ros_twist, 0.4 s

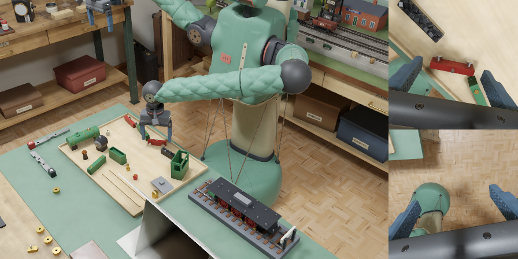R 559 -450 330, 0 0 -100, 0 -100 0, 110. L 746 27 48, 1 0 -100, 50 -87 0, 94. Base. Camera 1679 924 1047, -64 -49 -60, -61 79 1

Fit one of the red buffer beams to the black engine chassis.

right_twist: {linear: {x: 0.000, y: 0.000, z: 0.000}, angular: {x: 0.00, y: 0.00, z: 0.00}}
right_gripper: {position: 0.110}
left_twist: {linear: {x: -0.001, y: 0.001, z: -0.037}, angular: {x: 0.00, y: 0.01, z: 0.00}}
left_gripper: {position: 0.054}
cmd_vel: {linear: {x: 0.000, y: 0.000}, angular: {z: 0.000}}
